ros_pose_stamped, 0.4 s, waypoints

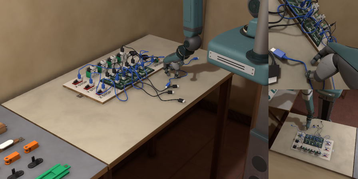R 504 -29 15, 4 -20 -98, 98 18 1, 13, tips 14 28 124, 15 68 125, 6 44 72. Base. Camera -654 1175 867, 67 -56 -49, -64 -76 -1
pose: {position: {x: 0.5039, y: -0.0293, z: 0.0149}, orientation: {x: 0.635, y: 0.765, z: -0.062, w: 0.080}}
gripper: {position: 0.0126}
thumb: {thumb_x: 0.0142, thumb_y: 0.0282, thumb_z: 0.1241}
index: {index_x: 0.0153, index_y: 0.0681, index_z: 0.1251}
middle: {middle_x: 0.0063, middle_y: 0.0435, middle_z: 0.0721}
base: {forward: 0.0000, left: 0.0000, turn_left: 0.000}

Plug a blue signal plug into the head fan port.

pose: {position: {x: 0.5037, y: -0.0291, z: 0.0234}, orientation: {x: 0.635, y: 0.766, z: -0.062, w: 0.080}}
gripper: {position: 0.0074}
thumb: {thumb_x: 0.0152, thumb_y: 0.0281, thumb_z: 0.1243}
index: {index_x: 0.0150, index_y: 0.0656, index_z: 0.1254}
middle: {middle_x: 0.0059, middle_y: 0.0437, middle_z: 0.0740}
